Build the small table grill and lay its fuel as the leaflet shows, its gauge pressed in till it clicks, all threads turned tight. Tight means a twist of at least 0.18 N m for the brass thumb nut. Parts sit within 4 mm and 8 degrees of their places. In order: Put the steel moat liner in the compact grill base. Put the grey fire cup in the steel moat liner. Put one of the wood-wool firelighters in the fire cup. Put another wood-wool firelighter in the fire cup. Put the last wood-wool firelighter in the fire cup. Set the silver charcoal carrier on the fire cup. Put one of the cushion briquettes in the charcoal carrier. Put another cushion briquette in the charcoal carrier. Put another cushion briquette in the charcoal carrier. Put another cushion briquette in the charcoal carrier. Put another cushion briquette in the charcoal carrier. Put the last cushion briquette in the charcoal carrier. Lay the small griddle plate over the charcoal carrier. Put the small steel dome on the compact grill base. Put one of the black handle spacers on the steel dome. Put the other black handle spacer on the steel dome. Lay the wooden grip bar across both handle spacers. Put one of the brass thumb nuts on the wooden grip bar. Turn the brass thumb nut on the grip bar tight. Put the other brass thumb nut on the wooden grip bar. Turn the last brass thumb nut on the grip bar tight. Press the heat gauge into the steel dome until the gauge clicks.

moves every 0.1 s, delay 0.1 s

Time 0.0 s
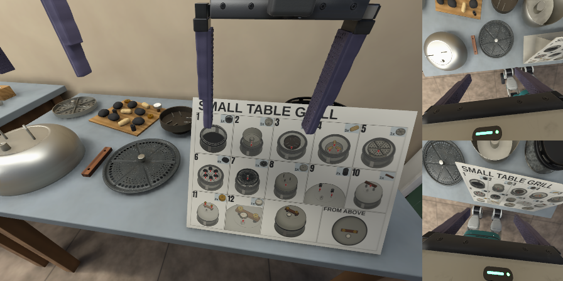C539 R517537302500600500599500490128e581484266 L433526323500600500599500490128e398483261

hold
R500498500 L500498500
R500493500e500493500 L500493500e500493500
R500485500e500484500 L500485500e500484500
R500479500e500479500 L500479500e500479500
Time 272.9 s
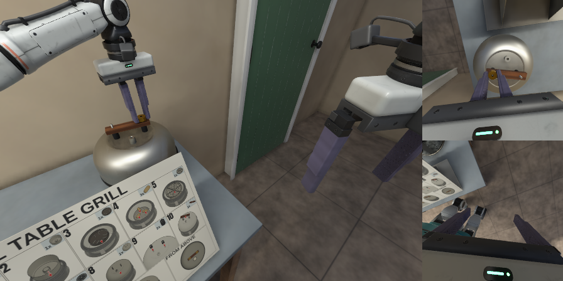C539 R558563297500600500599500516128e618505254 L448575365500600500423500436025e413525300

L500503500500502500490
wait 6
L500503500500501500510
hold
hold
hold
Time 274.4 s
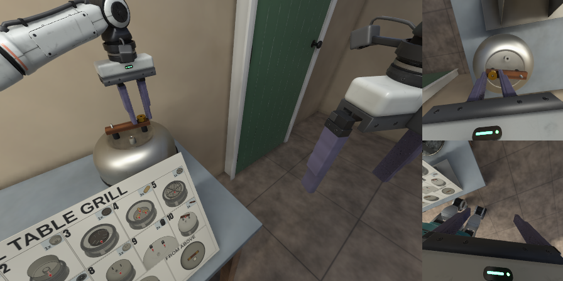C539 R558563297500600500599500516128e618505254 L448575364500600500422500438035e412525300

L501479500
L501478500
L500483500
hold
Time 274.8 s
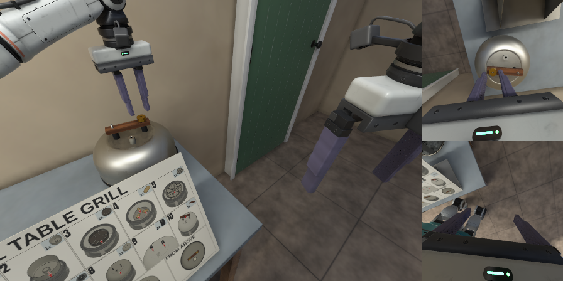C539 R558563297500600500599500516128e618505254 L448567364500600500422501438035e415522300

hold
L500501500
hold
B499500497
B497500488
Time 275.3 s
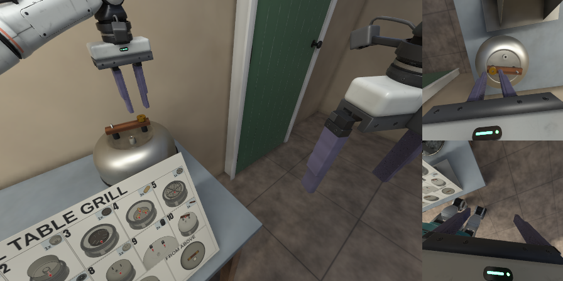C539 R558563297500600500599500516128e618505254 L448566364500600500422500438035e415521300

B495500476
R501500499 B492500463
L502499500 B489500451
R501500499 B487501442
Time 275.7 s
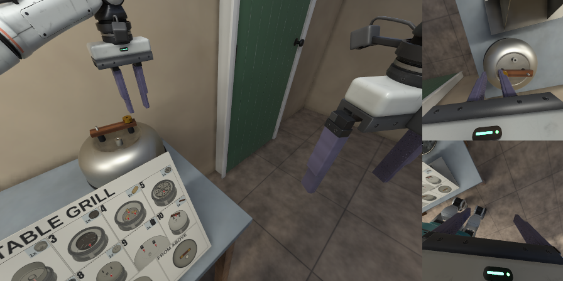C539 R558563297500600500599500516128e619505253 L448566364500600500422500438035e415521300

B486501434
L500500500 B485501429
L501500500 B484501425
R501500499 L501500500 B483501424
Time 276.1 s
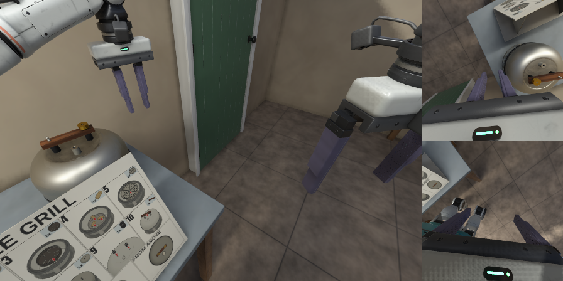C539 R558563297500600500599500516128e618505258 L448566364500600500422500438035e413521299

B483501426
B485501430
B486501435
R499500501 B488501443
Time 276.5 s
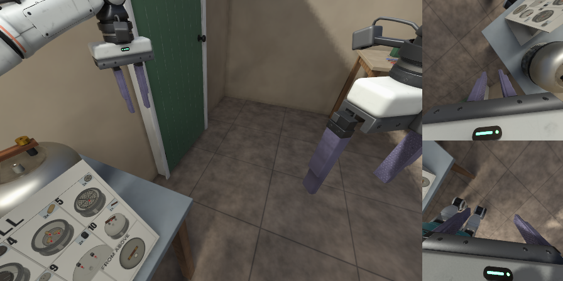C539 R558563297500600500599500516128e618505257 L448566365500600500422500438035e414521299

B490501453
L499500500500500500500 B492500464
R499500501 B495500476
L499500500 B497500489
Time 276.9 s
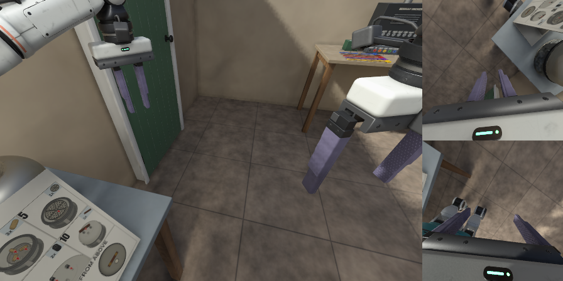C539 R558563297500600500599500516128e618505255 L448566365500600500422500438035e415521300

R499500501 L498501500 B494500503
B484500517
B471499530
R499499498 L498498497 B458498541
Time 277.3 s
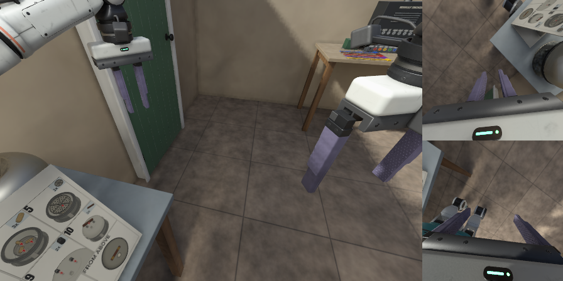C539 R558563297500600500599500516128e619505253 L448566364500600500422500438035e417521302

B448498550
R499500499 B441498556
L499499499 B438497560
B438496560
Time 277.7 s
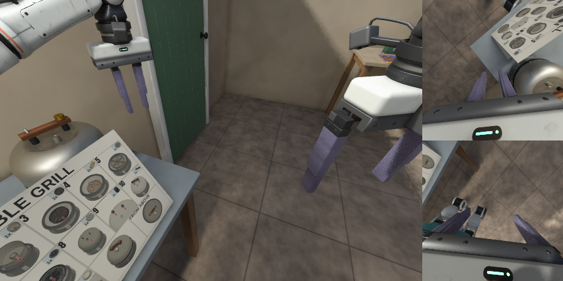C539 R558563297500600500599500516128e620505254 L448566364500600500422500438035e418521305

B442496557
B449497551
B458498542
L501501502 B469499530
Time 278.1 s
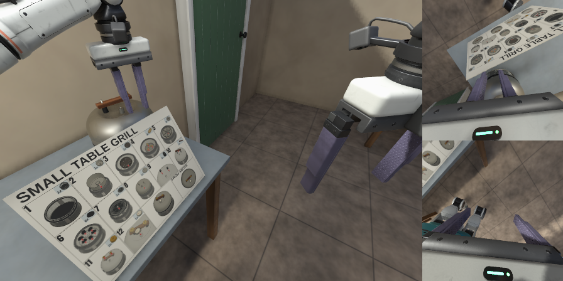C539 R558563297500600500599500516128e619505255 L447565364500600500422501438035e417521304

B482500517
B497500508
R501501502 L502502502 B512500510
R501501502 B527501520
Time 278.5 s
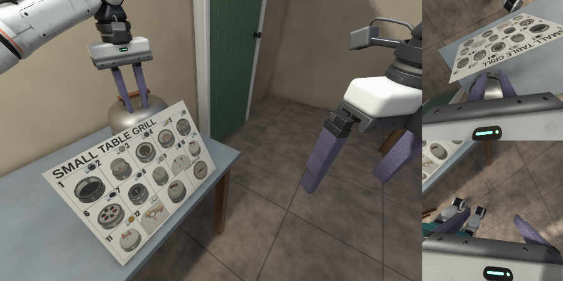C539 R558563298500600501599500516128e618505253 L448565365500600501422501438035e415521300

L499502502 B540501533
B551502542
R499500502 L498501501 B557503547
B558503549
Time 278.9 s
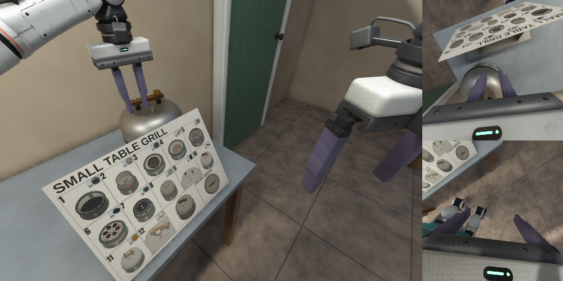C539 R558563297500600501599500516128e619505248 L448566364500600500422500438035e417521299

B555502547
B549502541
B538501532
B524501521
